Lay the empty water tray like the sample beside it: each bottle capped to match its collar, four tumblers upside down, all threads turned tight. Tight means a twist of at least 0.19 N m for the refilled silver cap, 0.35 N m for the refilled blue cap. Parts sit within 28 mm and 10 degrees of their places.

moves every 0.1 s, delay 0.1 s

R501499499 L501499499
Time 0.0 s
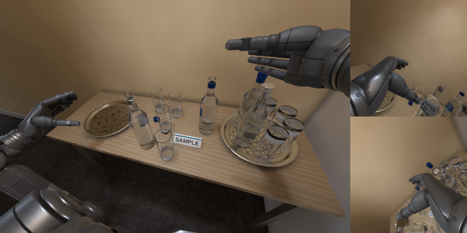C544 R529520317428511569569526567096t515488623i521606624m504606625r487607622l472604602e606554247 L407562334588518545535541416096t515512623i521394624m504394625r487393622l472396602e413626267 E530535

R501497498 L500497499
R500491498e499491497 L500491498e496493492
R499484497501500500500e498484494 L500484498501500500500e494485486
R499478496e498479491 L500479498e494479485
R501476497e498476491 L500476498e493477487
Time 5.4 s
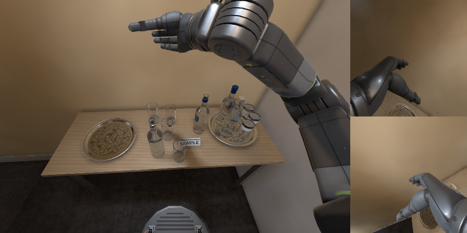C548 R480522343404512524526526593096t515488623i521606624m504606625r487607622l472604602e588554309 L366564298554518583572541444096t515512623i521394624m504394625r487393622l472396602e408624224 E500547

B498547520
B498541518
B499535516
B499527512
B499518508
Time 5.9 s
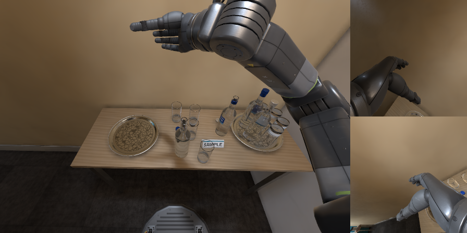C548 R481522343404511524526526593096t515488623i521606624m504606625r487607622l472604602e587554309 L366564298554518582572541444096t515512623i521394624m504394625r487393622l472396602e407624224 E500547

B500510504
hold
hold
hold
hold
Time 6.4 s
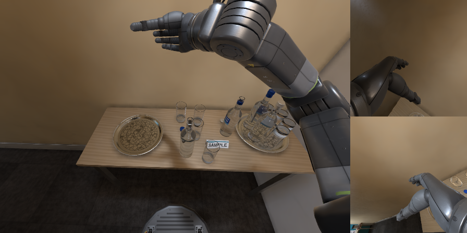C548 R480522343404511524526526593096t515488623i521606624m504606625r487607622l472604602e584554309 L366564298554518582572541444096t515512623i521394624m504394625r487393622l472396602e405624223 E500547

hold
hold
hold
hold
hold
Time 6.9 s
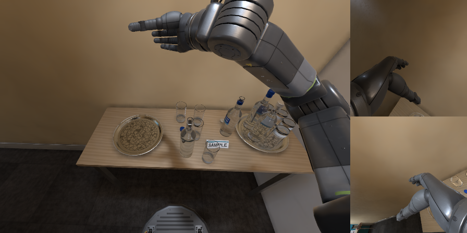C548 R480522343404511524526526593096t515488623i521606624m504606625r487607622l472604602e584554309 L366564298554518582572541444096t515512623i521394624m504394625r487393622l472396602e405624223 E500547

hold
hold
R500500500
R499502499498499500500
R498504498496497501500
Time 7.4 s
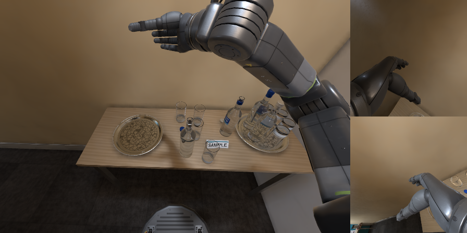C548 R480522343404512524526526593096t515488623i521606624m504606625r487607622l472604602e584554309 L366564298554518583572541444096t515512623i521394624m504394625r487393622l472396602e405624223 E500547

R497506497495495502500e502502499
R496508495494493502500e504502498
R494509494492492503500e504502498
R493509492489491504500e502504499
R492510490487490505500e502505499
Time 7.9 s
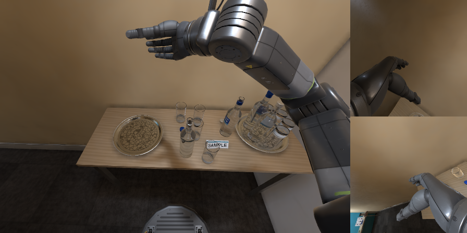C548 R476526340401509511514538591096t515488623i521606624m504606625r487607622l472604602e585556309 L366564298554518583572541444096t515512623i521394624m504394625r487393622l472396602e405624223 E500547

R492509489486489506500e502507499
R493508488485488507500e503506498
R494506487483488509500e506506497
R495502486481488511500e505506497
R496499486478487513500e505508497
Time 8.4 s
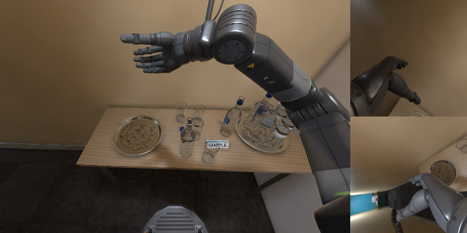C548 R471530333401495489489563577096t515488623i521606624m504606625r487607622l472604602e586559308 L366564298554518583572541444096t515512623i521394624m504394625r487393622l472396602e405624223 E500547

R498494489477488515500e504508497
R500491493476490517500e504508497
R503487497475491518500e506508496
R507483503473493520500e505509496
R511480510472495521500e505510496
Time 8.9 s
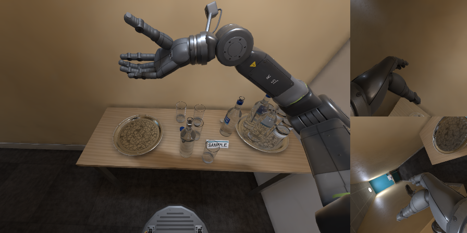C548 R471524328411458481454580538096t515488623i521606624m504606625r487607622l472604602e589563306 L366564298554518583572541444096t515512623i521394624m504394625r487393622l472396602e405624223 E500547

R515481518470497522500e506510495
R519482526468499523500e505510495
R522486534468501523500e507510494
R526491542467504522500e506510494
R529498548465506522500e506510494
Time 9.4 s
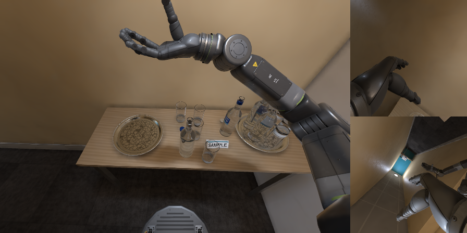C548 R481513343438423515422562495096t515488623i521606624m504606625r487607622l472604602e592568303 L366564298554518583572541444096t515512623i521394624m504394625r487393622l472396602e405624223 E500547

R532506552465507521500e506510494
R533516555465509519500e505510494
R536525556463511518500
R535535552463511516500
R535543548464511514500e505509494
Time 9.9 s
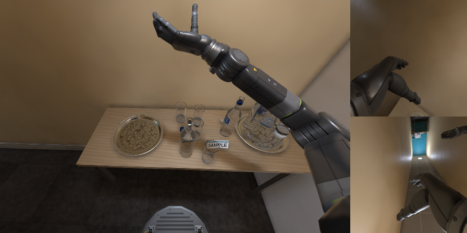C548 R500522373473436572404520482096t515488623i521606624m504606625r487607622l472604602e595573300 L365564298554518583572541444096t515512623i521394624m504394625r487393622l472396602e405624223 E500547

R535551543464511513500e505509494
R533557536464511511500e505508494
R531560529465510510500e505507494
R527561521466509509500e505506494
R525562513467508508500e505505494
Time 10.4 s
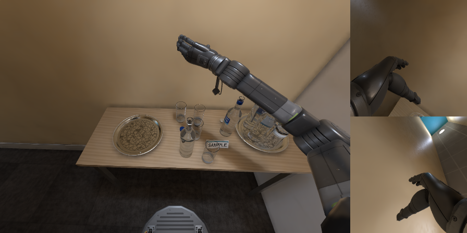C548 R518553394499492600400491498096t515488623i521606624m504606625r487607622l472604602e598577297 L365564298554518583572541444096t515512623i521394624m504394625r487393622l472396602e404624223 E500547

R522559506469507506500e504505494
R519556500471506505500e504505495
R516552495473505505500e504504495
R513546491475504505500e504504495
R511540489478503504500e503503496
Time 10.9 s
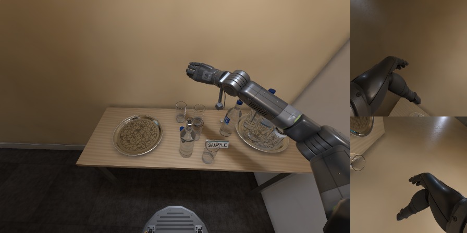C548 R529586395508545589403484517096t515488623i521606624m504606625r487607622l472604602e600580293 L365564298554518583572541444096t515512623i521394624m504394625r487393622l472396602e404624223 E500547

R509537488479502503500e502503497
R507530488482502503500
R505524488485502503500
R504520489488501502500
R504515491491500501500
